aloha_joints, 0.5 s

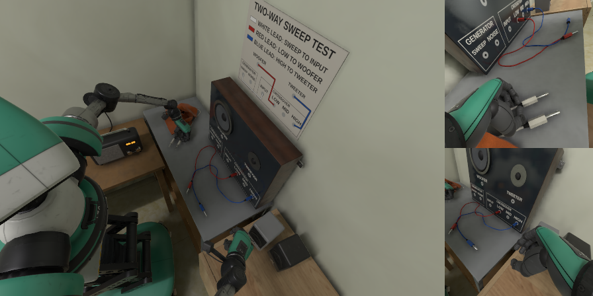R joints -48 147 20 104 -141 -16 -83, 503 -109 159, -13 36 -92, 82 57 11, 19, tips 15 30 124, 21 64 125, 4 64 125, -12 65 122, -28 67 109. L joints 46 78 -73 62 138 -57 -65, 385 509 -3, -26 -23 -94, -85 51 11, 0, tips 18 -36 106, 19 -54 108, 6 -44 74, -10 -40 66, -21 -39 59. Torso joints 295. Base. Camera 367 -275 948, 21 58 -79, 97 -23 8
[0.796, 1.359, -1.273, 1.089, 2.414, -1.000, -1.136, 0.00, 0.018, -0.036, 0.106, 0.019, -0.054, 0.108, 0.006, -0.044, 0.074, -0.010, -0.040, 0.066, -0.021, -0.039, 0.059, -0.831, 2.567, 0.357, 1.807, -2.462, -0.279, -1.449, 0.20, 0.015, 0.030, 0.124, 0.021, 0.064, 0.125, 0.004, 0.064, 0.125, -0.012, 0.065, 0.122, -0.028, 0.067, 0.109, 0.295, 0.000, 0.000, 0.000]

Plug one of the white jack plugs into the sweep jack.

[0.774, 1.524, -1.278, 1.352, 2.384, -0.749, -0.745, 0.00, 0.018, -0.041, 0.104, 0.020, -0.048, 0.105, 0.006, -0.044, 0.069, -0.010, -0.040, 0.061, -0.020, -0.040, 0.054, -0.831, 2.567, 0.357, 1.807, -2.462, -0.279, -1.449, 0.20, 0.015, 0.029, 0.124, 0.021, 0.064, 0.125, 0.004, 0.063, 0.125, -0.012, 0.065, 0.122, -0.028, 0.067, 0.109, 0.295, 0.000, 0.000, 0.000]
